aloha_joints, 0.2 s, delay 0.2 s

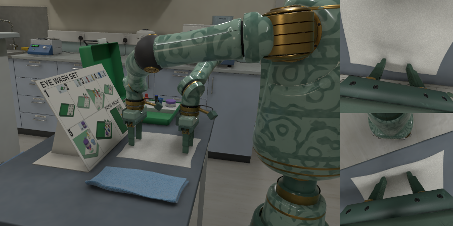R joints 87 -3 -116 88 -120 76 -120, 366 62 838, 0 0 -100, -25 97 0, 56. L joints 87 14 -114 61 115 -74 84, 556 123 839, 0 1 -100, -26 96 1, 55. Torso joints 358. Base. Camera -67 890 1249, 50 -81 -30, -84 -54 3
[1.519, 0.247, -1.997, 1.070, 2.016, -1.292, 1.464, 0.50, 1.518, -0.060, -2.030, 1.533, -2.094, 1.320, -2.099, 0.51, 0.358, 0.000, 0.000, 0.000]

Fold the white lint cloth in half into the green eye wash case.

[1.505, 0.242, -1.995, 1.055, 2.008, -1.283, 1.455, 0.50, 1.507, -0.064, -2.037, 1.522, -2.099, 1.312, -2.099, 0.51, 0.358, 0.000, 0.000, 0.000]
